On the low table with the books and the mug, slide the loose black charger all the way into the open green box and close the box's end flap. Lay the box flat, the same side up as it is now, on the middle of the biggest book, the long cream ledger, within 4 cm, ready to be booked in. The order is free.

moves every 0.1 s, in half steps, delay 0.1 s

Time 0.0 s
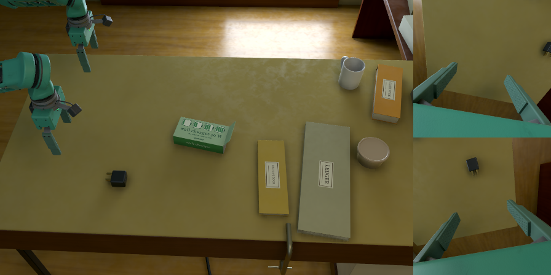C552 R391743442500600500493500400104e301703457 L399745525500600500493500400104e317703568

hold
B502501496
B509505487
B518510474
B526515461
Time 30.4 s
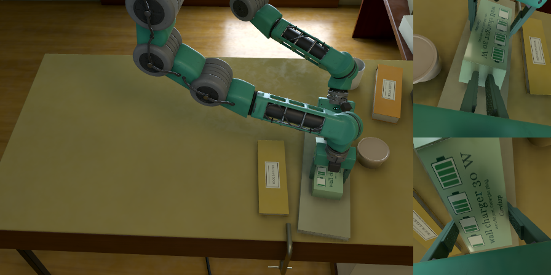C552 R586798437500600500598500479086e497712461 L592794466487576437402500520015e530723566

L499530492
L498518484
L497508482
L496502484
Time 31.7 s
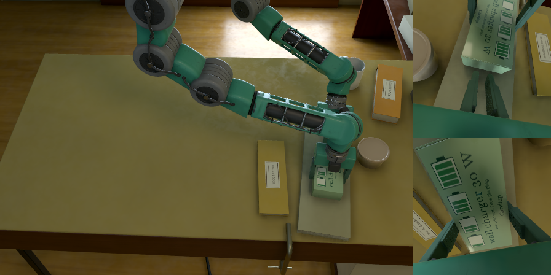C552 R586798437500600500598500479091e497712461 L592797467487576437402500520015e531724565

R500488500 L509456545500500500540
R500468500 L509452543500500500540
R500450500 L508448541500500500540
R500428500 L508450539500500500540
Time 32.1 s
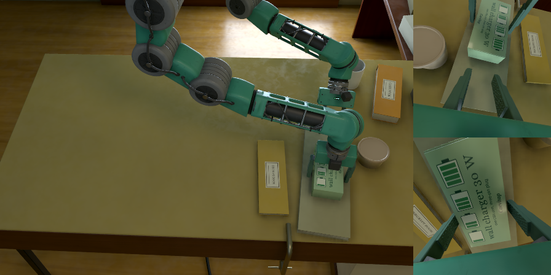C552 R586794437500600500598500479104e496711461 L594789475487576437402500520047e527723569

R500412500 L507454535500502500540
R500402500 L507464529500502502540
R500406500 L505476519500500502535
R500424500 L504488510
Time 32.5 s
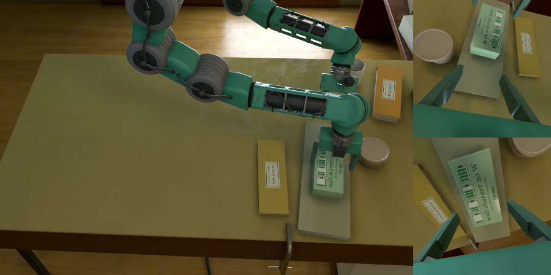C552 R586777437501600500598499479104e494709462 L595780482487576437402500521083e524722572

R500450500
R500476500
hold
R500500500
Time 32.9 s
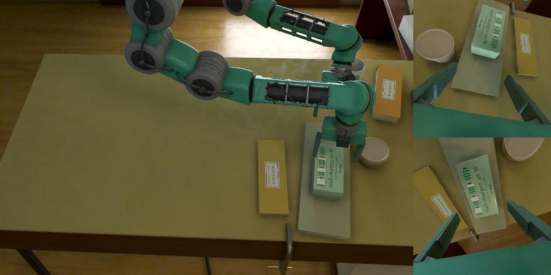C552 R586768437500600500598500479104e494706462 L596779483487576437402500520104e524722572

hold
hold
hold
hold
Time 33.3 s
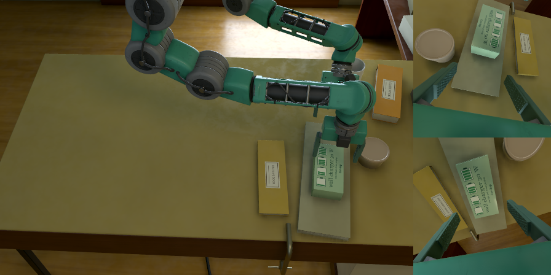C552 R586768437500600500598500479104e494706462 L595779483487576437402500520104e524722572

hold
hold
hold
hold
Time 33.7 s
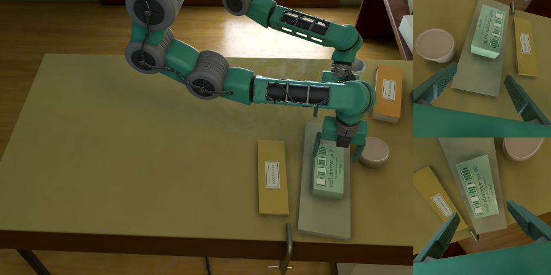C552 R586768437500600500598500479104e494706462 L595779483487576437402500520104e524722572

done
